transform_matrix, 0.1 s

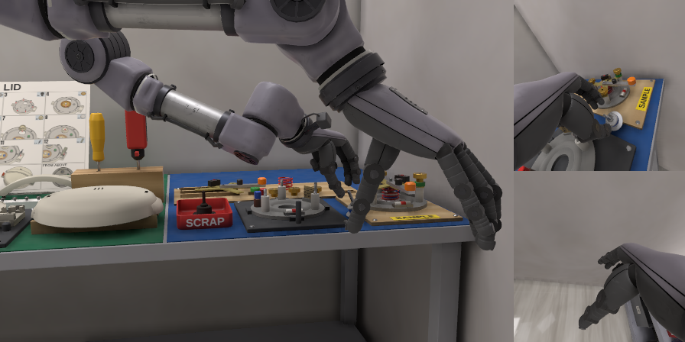R 622 -8 113, 0 0 -100, 100 0 0, 96, tips 15 -12 123, 26 105 124, 5 106 125, -16 106 122, -40 102 103. L 491 448 59, 35 17 -92, -26 -93 -27, 38, tips 15 -20 124, 23 -73 125, 5 -73 125, -11 -40 66, -27 -38 59. Base. Camera 627 -523 253, -30 94 -17, 95 30 -1
right matrix: 0.000 1.000 0.000 0.622 1.000 0.000 0.000 -0.008 0.000 0.000 -1.000 0.113; gripper: 0.096; thumb: 0.015 -0.012 0.123; index: 0.026 0.105 0.124; middle: 0.005 0.106 0.125; ring: -0.016 0.106 0.122; little: -0.040 0.102 0.103
left matrix: 0.899 -0.264 0.348 0.491 -0.338 -0.926 0.170 0.448 0.277 -0.271 -0.922 0.059; gripper: 0.038; thumb: 0.015 -0.020 0.124; index: 0.023 -0.073 0.125; middle: 0.005 -0.073 0.125; ring: -0.011 -0.040 0.066; little: -0.027 -0.038 0.059
base: 0.000 0.000 0.000

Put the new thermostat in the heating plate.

left matrix: 0.899 -0.264 0.348 0.493 -0.337 -0.926 0.169 0.450 0.278 -0.270 -0.922 0.051; ring: -0.012 -0.040 0.066
